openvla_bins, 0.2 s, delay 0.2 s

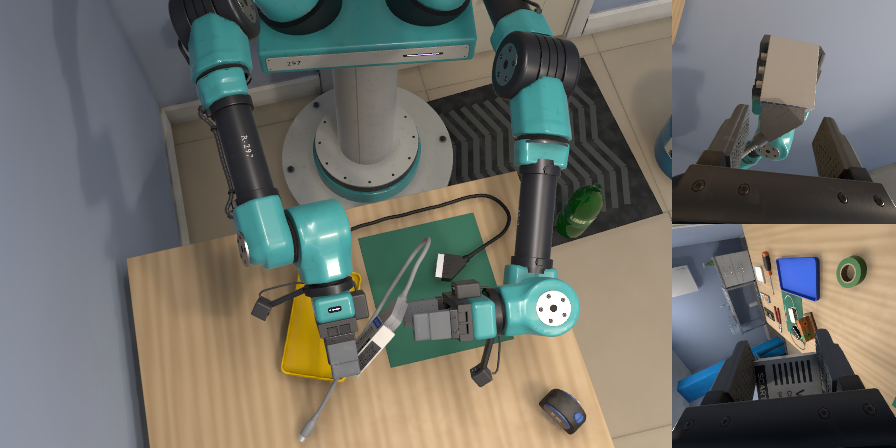R 9 194 1112, 18 98 12, -10 -11 99, 60. L 115 137 1118, -99 10 -8, 9 10 -99, 66. Camera 1358, -5 -39 -92

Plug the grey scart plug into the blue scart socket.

110 126 133 134 108 128 135 142 103 118 114 144 127 179
